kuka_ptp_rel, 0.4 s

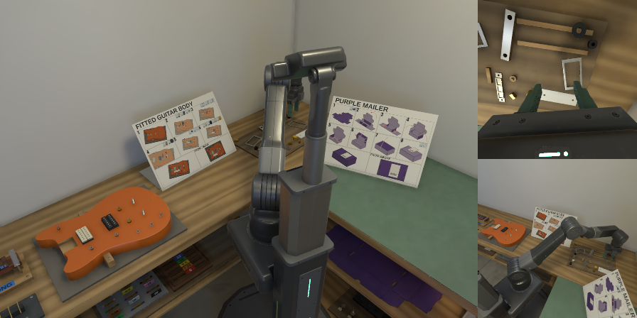R joints 32 59 39 0 81 -65, 614 -426 966, 1 0 -100, 53 -85 0, 58. Torso joints 453. Base. Camera -783 451 1869, 75 -31 -59, -40 -91 -4

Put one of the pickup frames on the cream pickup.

PTP_REL {A1 1.70, A2 7.74, A3 -9.54, A4 -0.30, A5 2.27, A6 -3.79}
